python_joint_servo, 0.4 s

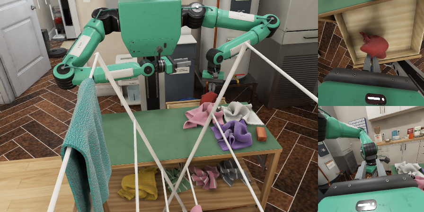R joints 65 27 -94 126 -124 0 -174, 325 160 1047, -17 99 0, 99 17 -1, 30. L joints 51 79 -87 144 -123 76 48, 290 309 843, -1 -1 -100, -36 -93 1, 4. Torso joints 651. Base. Camera 1498 -81 1531, -85 7 -53, 10 99 -4
right.servo_j([1.133, 0.472, -1.649, 2.196, -2.157, 0.004, -3.030])
right.gripper.move(0.030)
left.servo_j([0.895, 1.372, -1.516, 2.516, -2.144, 1.330, 0.839])
left.gripper.move(0.004)
torso.move(0.651)
base.move(0.000, 0.000, 0.000)

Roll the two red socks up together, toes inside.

left.servo_j([0.952, 1.491, -1.445, 2.460, -1.829, 1.187, 0.534])
left.gripper.move(0.000)
